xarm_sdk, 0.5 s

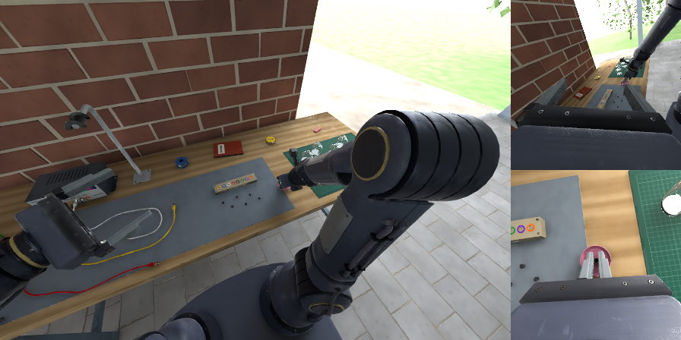R 405 -315 20, 53 -3 -85, -6 -100 0, 9. L 315 132 302, 50 -86 -7, -81 -44 -38, 110. Camera 43 -30 582, 62 -26 -74, -39 -92 0
right.set_servo_cartesian([405.4, -315.3, 20.0, -179.9, -32.3, -3.4])
right.set_gripper_position(67)
left.set_servo_cartesian([314.7, 132.0, 301.8, -100.5, -67.4, -140.0])
left.set_gripper_position(850)

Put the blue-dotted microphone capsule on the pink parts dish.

right.set_servo_cartesian([404.7, -314.9, 27.0, -179.8, -32.0, -3.3])
right.set_gripper_position(183)
left.set_servo_cartesian([315.2, 131.6, 302.0, -100.5, -67.3, -140.0])
